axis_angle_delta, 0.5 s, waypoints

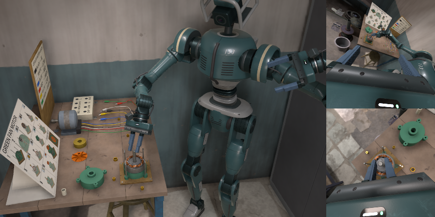R 609 -108 134, 56 15 -82, 26 -97 0, 23. L 346 343 505, 39 -81 -43, -72 -56 40, 110. Base. Camera 1396 633 973, -69 -51 -51, -60 80 0

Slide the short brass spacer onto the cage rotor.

right position: -0.5 -9.4 -2.2; rotation: -0.05 1.00 -0.04 0.2; gripper: 4.2
left position: 0.0 0.0 0.0
base: 0.0 0.0 0.0
